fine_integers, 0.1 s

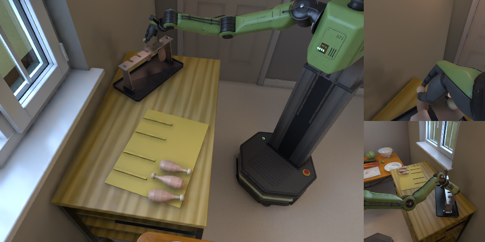R 509 -742 186, 47 -28 -84, -51 -86 1, 8, tips 18 30 124, 17 61 126, 6 45 63, -10 43 56. Base. Camera 1119 310 913, -41 -51 -76, -78 62 1
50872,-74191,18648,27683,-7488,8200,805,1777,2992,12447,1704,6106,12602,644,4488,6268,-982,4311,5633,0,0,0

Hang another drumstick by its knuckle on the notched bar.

50884,-74198,18703,27675,-7490,8163,0,2021,5100,11742,1932,4005,11784,640,4489,6259,-979,4266,5671,6,0,1
